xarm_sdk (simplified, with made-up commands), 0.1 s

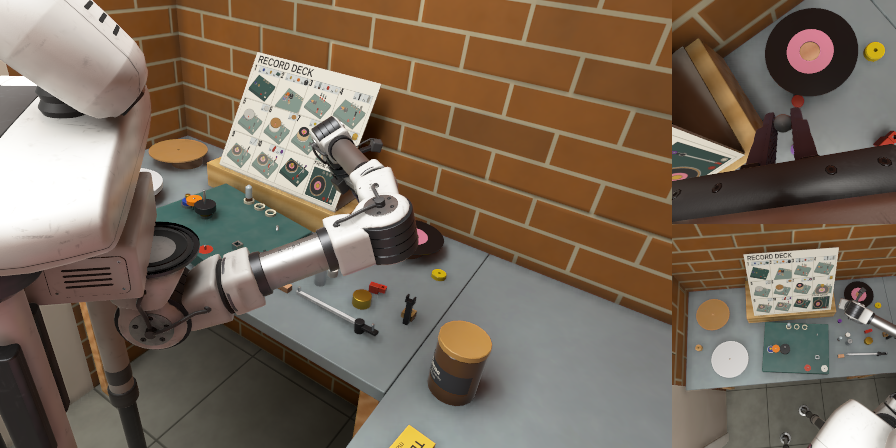R 681 403 145, 50 19 -85, 36 -93 0, 17. Base. Camera 340 -595 719, 23 82 -52, 97 -22 8
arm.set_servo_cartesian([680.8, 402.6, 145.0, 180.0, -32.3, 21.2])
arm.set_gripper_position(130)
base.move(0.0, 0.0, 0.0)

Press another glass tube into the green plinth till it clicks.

arm.set_servo_cartesian([624.2, 424.5, 143.9, 180.1, -32.0, 21.2])
arm.set_gripper_position(0)
